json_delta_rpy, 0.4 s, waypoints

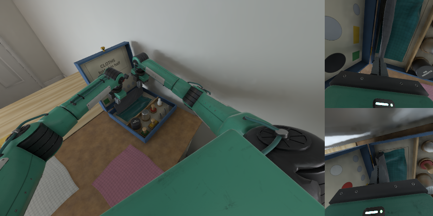R 797 -265 904, 23 9 -97, -90 -35 -24, 2. L 724 -91 903, 23 9 -97, -90 -36 -25, 2. Base. Head -31 49. Camera 124 -42 1458, 56 -34 -75, -52 -85 0

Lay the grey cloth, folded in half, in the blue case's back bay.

{"right": {"position": {"x": -43.3, "y": -17.9, "z": -50.1}, "rotation": {"roll": -1.0, "pitch": 2.6, "yaw": 0.0}, "grip": 0.00}, "left": {"position": {"x": -42.5, "y": -18.4, "z": -49.7}, "rotation": {"roll": -1.2, "pitch": 2.6, "yaw": -0.3}, "grip": 0.00}, "base": {"forward": 0.1, "left": 0.0, "turn_left": 0.0}}
